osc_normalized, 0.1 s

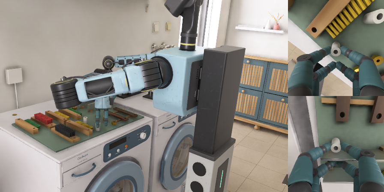R 576 -91 893, 0 0 -100, -1 100 0, 13, tips 19 -15 130, 19 14 131, -19 7 127, -19 -5 127. L 372 153 893, 0 0 -100, 71 -70 0, 13, tips 18 14 130, 19 -15 131, -19 -5 128, -19 6 128. Base. Camera -491 999 1420, 57 -76 -30, -79 -61 6

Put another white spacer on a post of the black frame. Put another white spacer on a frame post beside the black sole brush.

[0.000, 0.000, 0.086, 0.000, 0.000, 0.000, 1.00, 0.000, 0.000, 0.000, 0.000, 0.000, 0.000, 0.000, 0.000, 0.000, 0.000, 0.000, 0.000, 0.000, 0.000, 0.087, 0.000, 0.000, 0.000, 1.00, 0.000, 0.000, 0.000, 0.000, 0.000, 0.000, 0.000, 0.000, 0.000, 0.000, 0.000, 0.000, 0.000, 0.000, 0.000]
